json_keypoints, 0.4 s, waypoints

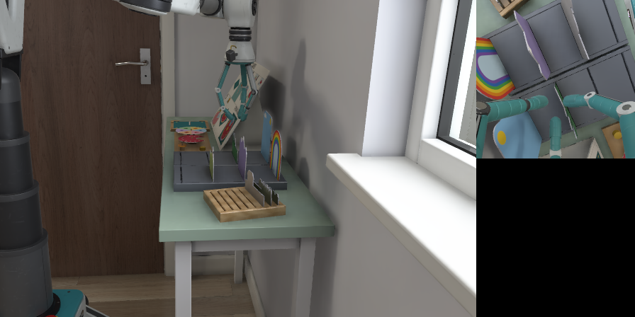R 603 91 961, 1 -1 -100, -65 76 -1, 24, tips 0 -18 199, 16 9 199, -16 9 199. Camera 528 -1184 1234, 6 95 -30, 100 -5 3
{"arm": {"points": [602.2, 92.0, 1080.7, 617.0, 74.6, 960.9, 588.9, 107.8, 960.5], "thumb": [0.0, -18.1, 199.4], "index": [15.7, 9.0, 199.4], "middle": [-16.0, 9.0, 199.1]}}

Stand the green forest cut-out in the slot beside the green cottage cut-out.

{"arm": {"points": [595.2, 164.6, 1049.9, 617.0, 161.4, 929.9, 573.4, 166.7, 929.8], "thumb": [0.0, -18.0, 199.4], "index": [15.7, 9.2, 199.3], "middle": [-15.8, 9.7, 199.1]}}
